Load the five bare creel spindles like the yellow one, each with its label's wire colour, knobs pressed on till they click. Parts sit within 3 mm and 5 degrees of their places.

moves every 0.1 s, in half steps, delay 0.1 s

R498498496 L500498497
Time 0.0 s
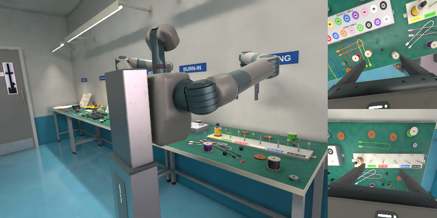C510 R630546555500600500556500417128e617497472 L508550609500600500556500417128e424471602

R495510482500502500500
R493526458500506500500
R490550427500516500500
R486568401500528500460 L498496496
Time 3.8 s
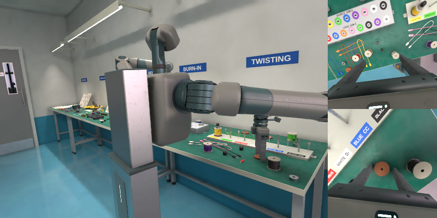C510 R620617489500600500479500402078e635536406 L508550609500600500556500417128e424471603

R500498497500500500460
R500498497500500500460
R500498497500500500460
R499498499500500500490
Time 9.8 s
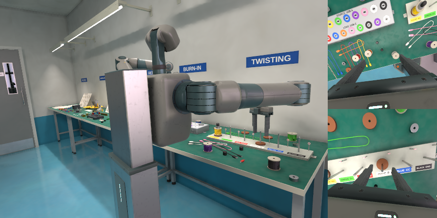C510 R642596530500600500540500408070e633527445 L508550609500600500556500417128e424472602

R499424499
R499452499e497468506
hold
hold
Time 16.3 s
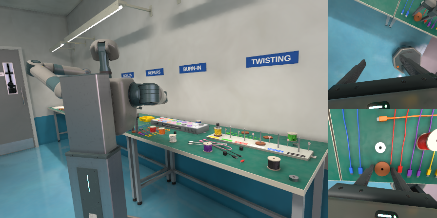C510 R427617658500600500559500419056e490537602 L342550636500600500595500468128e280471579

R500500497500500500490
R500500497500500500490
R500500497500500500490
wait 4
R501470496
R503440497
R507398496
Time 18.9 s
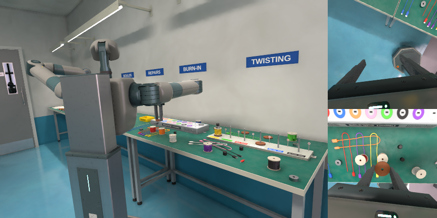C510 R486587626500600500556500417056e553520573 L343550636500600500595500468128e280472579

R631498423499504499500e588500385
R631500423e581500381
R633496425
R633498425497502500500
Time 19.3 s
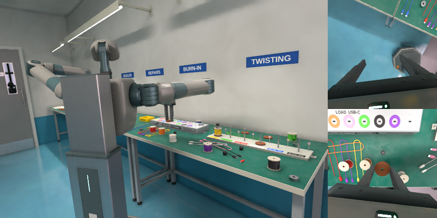C510 R507587614500600501555500416056e568519554 L343550636500600500595500468128e280472579

R633498425500502500500
R630498425500504500500
R630498425
R630498425e535502376
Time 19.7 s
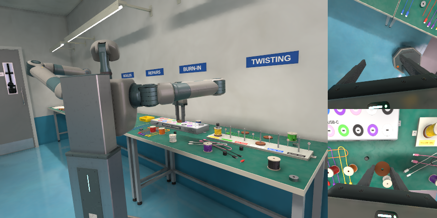C510 R528587603500600500554500416056e578520533 L343550636500600500595500468128e280472579

R633498425499502499500e528498378
R633498425499504499500
R633500425
R630498425
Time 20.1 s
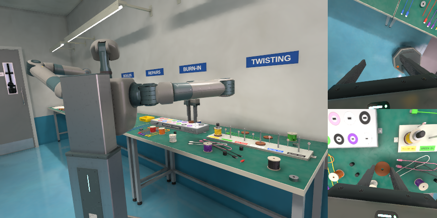C510 R549587591500600500553500415056e583520513 L343550636500600500595500469128e280472579

R630498425
R630498425500502500500
R631498426
R631496426501504499500
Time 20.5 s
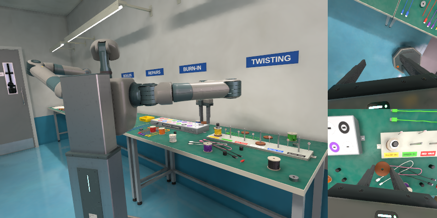C510 R570587579499600500552500414056e584521496 L343550636500600500595500468128e280472579

R631496423
R631498423
R630498425499502499500
R630498425
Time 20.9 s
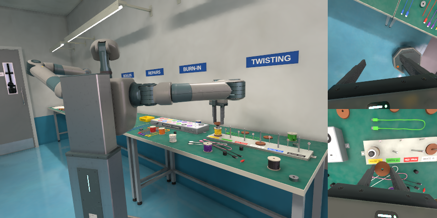C510 R591587568499600500550501414056e584522483 L343549636500600500595500468128e280472579

R628498426
R627500428500502497500
R619504431
R596508445
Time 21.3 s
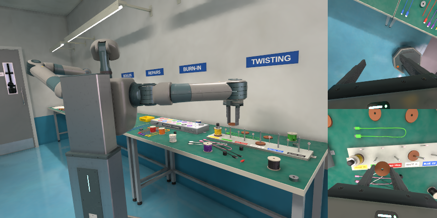C510 R612587556499600500550500413056e583522476 L343549636500600500595500468128e280472579

R570512459
R539510476
hold
R506500494
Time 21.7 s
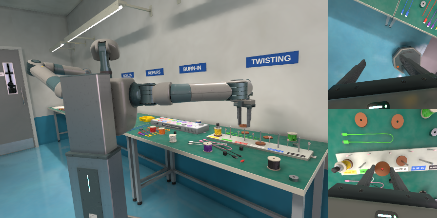C510 R625589549500600500549500413056e582522475 L343549636500600500595500468128e280472579

hold
hold
hold
hold
hold
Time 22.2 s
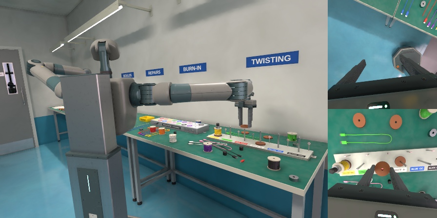C510 R626589548500600500549500413056e582522475 L343549636500600500595500468128e280472579

R496496502
hold
R496496502
hold
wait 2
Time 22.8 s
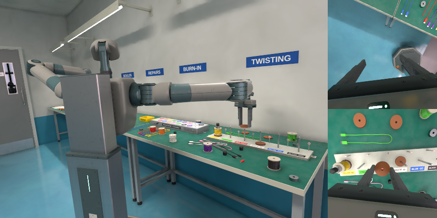C510 R625589549500600500549500413056e582522475 L343549636500600500595500468128e280471579

R496506499
R496516499
R496524499
R496530499
R496546499
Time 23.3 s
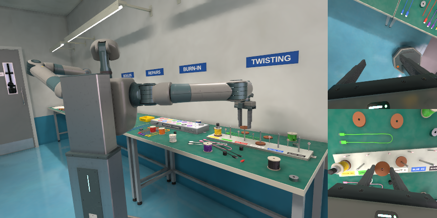C510 R625592549500600500549500413056e582523475 L343549636500600500595500468128e280472579

R497566500
R499588499
R499600499
R499586499
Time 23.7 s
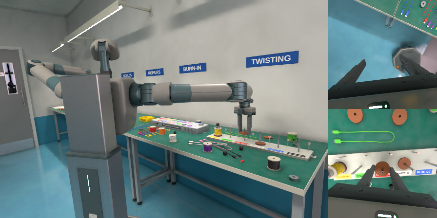C510 R625603549500600500549500413056e582524476 L343549636500600500595500468128e280472579

R499562499
R499532499
hold
R499502499
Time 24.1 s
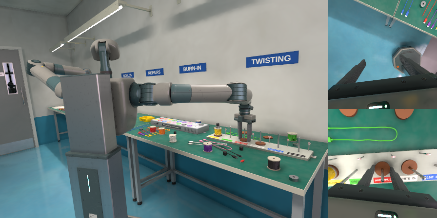C510 R625613549500600500549500413056e583526477 L343549636500600500595500468128e280472579

hold
hold
R499498499500500500514
hold
hold
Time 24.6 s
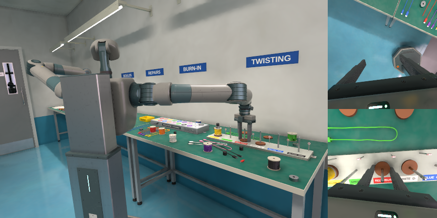C510 R625613549500600500549500413069e583526477 L343549636500600500595500468128e280472579

hold
R499492499
R499468499
R496438499
R490402502
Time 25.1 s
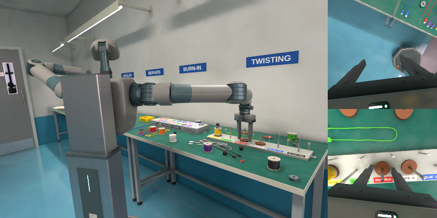C510 R625611549500600500549500413070e583526477 L343549636500600500595500468128e280472579

R477380503
R449382510500502500500
R418398519500506500500
R388432528500510500500
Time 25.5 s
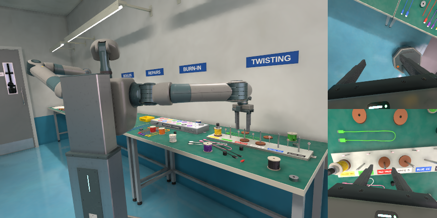C510 R621594550500600500549500413070e582523474 L343549636500600500595500468128e280471579

R368462532500514500500
R358488533499518501500
R354502535499520501504
R352510536500522503500
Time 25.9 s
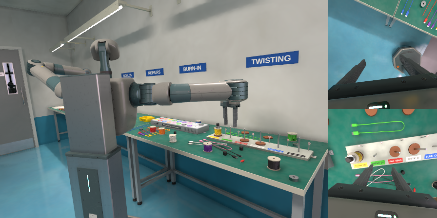C510 R601588555501600500542500409070e582522472 L343549636500600500595500468128e280471579

R351514535500522503500
R351516535500524503500
R350514536500524503500
R351514538500524503500e511508561
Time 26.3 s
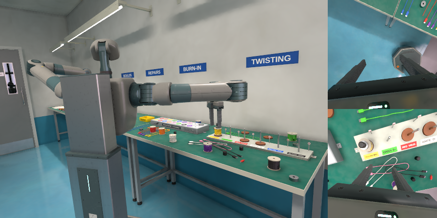C510 R578590561501600500530499405074e582523475 L343549636500600500595500468128e280471579

R352514536500524503500e512508572
R352514536501524501500e509506586
R351516535501524501500
R351514535501522501500
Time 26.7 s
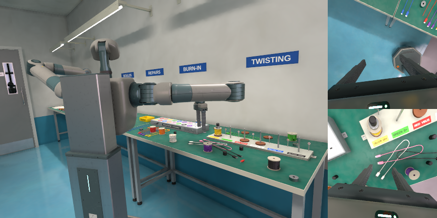C510 R555592567501600500517500401074e584524486 L343550636500600500595500469128e280471579

R352514533500522503500
R354514535500520503500
R355514536500518503500
R359516535500514503500e474518646
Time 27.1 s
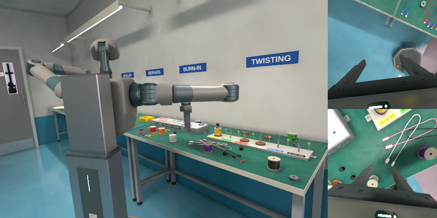C510 R531595573501600500505500400074e584527504 L343550636500600500595500468128e280471579

R366518530499510501500
R392520524500506500500
R421520516
R455516510
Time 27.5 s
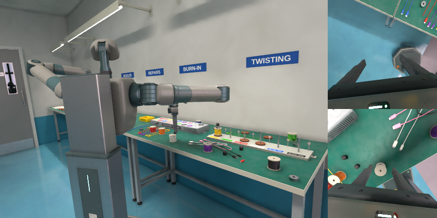C510 R511598578501600499500499400074e580530526 L343550636500600500595500468128e280471579

hold
R493504499
hold
hold
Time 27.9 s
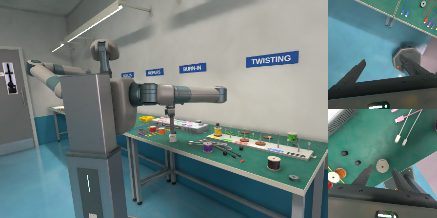C510 R507600579501600500500500400074e578532533 L343550636500600500595500468128e280472579

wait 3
R503498497
R504500496
hold
hold
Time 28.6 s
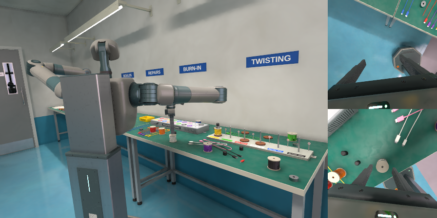C510 R508600579501600500500500400074e578532532 L343550636500600500595500468128e280472579

hold
hold
R500514497
R500532497501500501500
R500550497
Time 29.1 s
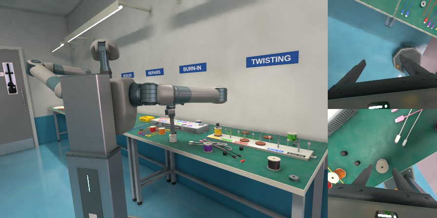C510 R508601579501600500500500400074e578533532 L343550636500600500595500468128e280472579

R501556499
R500548497
R501536499
R500520500
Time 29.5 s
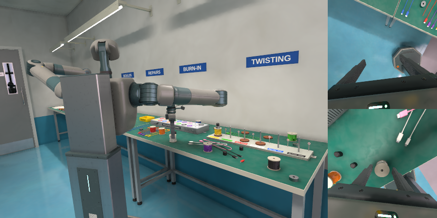C510 R508609579500600500500500400074e578537531 L343550636500600500595500468128e280472579

R500510497
hold
hold
hold
R500500500500500500460
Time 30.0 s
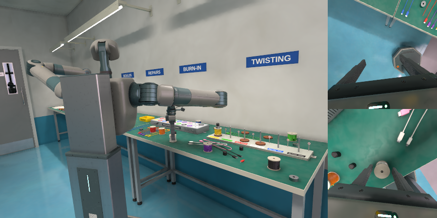C510 R508611579500600500500500400074e578539530 L343550636500600500595500468128e280472579

R500500500500500500460
R500500500500500500460
R500500497500500500490
R500500497500500500490
R500500497500500500490
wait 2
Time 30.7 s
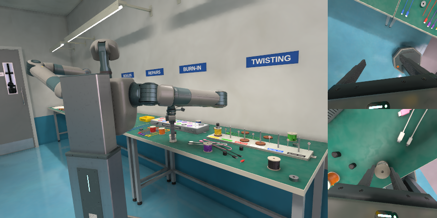C510 R508611579500600500500500400053e578539531 L343550636500600500595500468128e280472579

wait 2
R501472499
R501440499
R504400498
R511376494e510428496
R538372484
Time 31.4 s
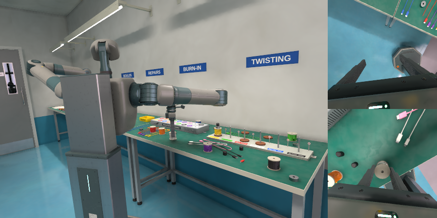C510 R508604579500600500500500400053e578535531 L343550636500600500595500468128e280472579

R564382473
R595410461500498500500
R618438455500496500500
R632466449500494500500
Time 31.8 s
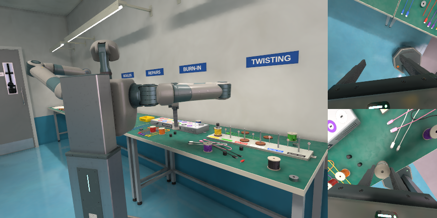C510 R516586576500600500500500400053e582525521 L342550636500600500595500468128e280472579

R639482447499494499500e513488353
R640492446499494499500
R640496446499494499500
R640498446500492497500
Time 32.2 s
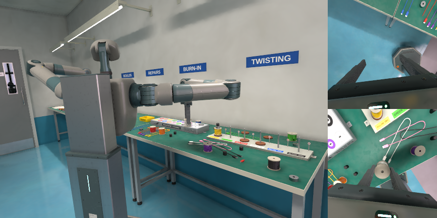C510 R538581568499600500503500400053e585523498 L343549636500600500595500468128e280472579

R640498446501492499500
R640496446501492499500
R640496446500492497500
R639496447500492497500
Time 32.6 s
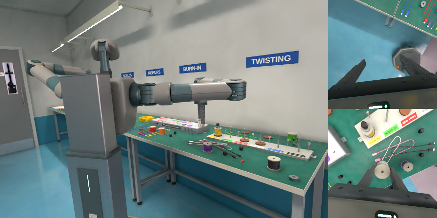C510 R560581560499600500507500400053e583522478 L343550636500600500595500469128e280472579

R639496447500492497500
R639496447499492499500
R640496446499492499500
R640496446500492497500
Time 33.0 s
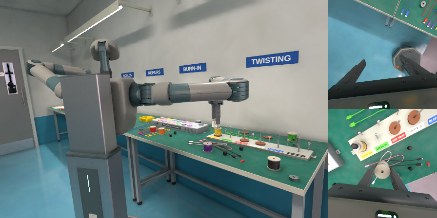C510 R582581552499600500512500401053e580521467 L343550636500600500595500468128e280472579

R640498446500492497500
R639496447500492497500
R639496450500492497500
R637496449
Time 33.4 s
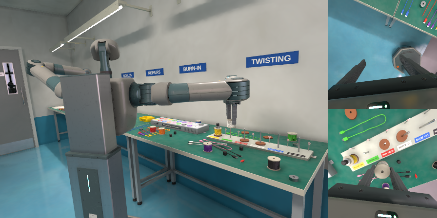C510 R605581543499600500516500401053e579520463 L343549636500600500595500468128e280472579

R637498449500494497500
R635500449
R626504454
R602508462
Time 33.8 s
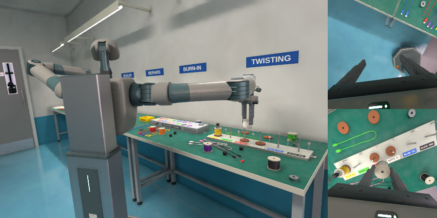C510 R627581535499600500520500402053e580520465 L343549636500600500595500468128e280472579

R573512473
R542508485
hold
hold
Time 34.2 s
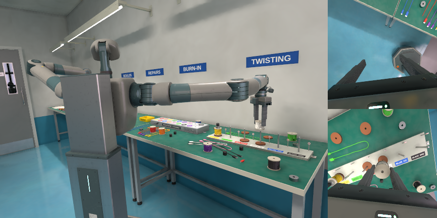C510 R641583530500600500520500402053e581521470 L343549636500600500595500468128e280472579

hold
hold
R497498500
hold
R497502500
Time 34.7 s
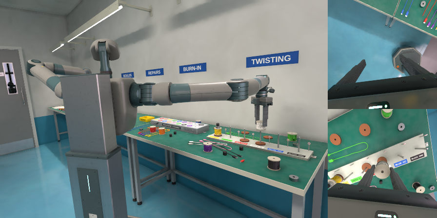C510 R642584530500600500520500402053e581522470 L343549636500600500595500468128e280471579

R497508500
R497518500
R497524500
R497536500
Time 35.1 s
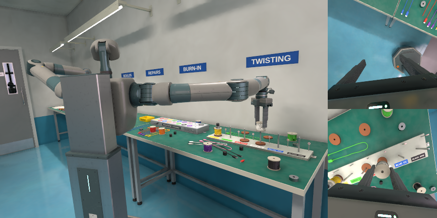C510 R642586530500600500520500402053e581522470 L343549636500600500595500468128e280471579

R497554500
R499572499
R497584497
R497578497
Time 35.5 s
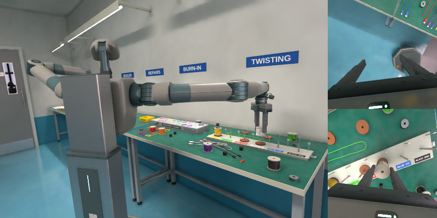C510 R642595530500600500520500402053e581523470 L343549636500600500595500468128e280471579

R497562497
R499540499
hold
hold
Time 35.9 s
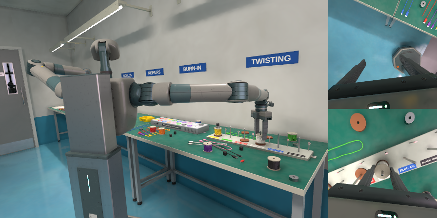C510 R642605530500600500520500402053e582524471 L343549636500600500595500468128e280472579

hold
hold
R497500497500500500513
hold
hold
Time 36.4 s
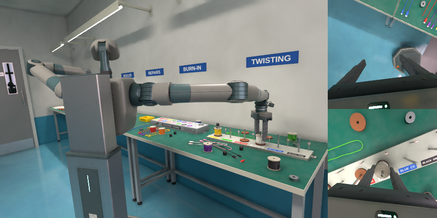C510 R642606530500600500520500402061e582524472 L343549636500600500595500468128e280472579

hold
R497480500
R497452500
R496416502
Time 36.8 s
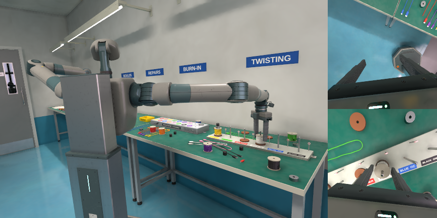C510 R642605530500600500520500402066e581524471 L343549636500600500595500468128e280471579

R490384504
R468382519
R437402543
R407436563499504501500
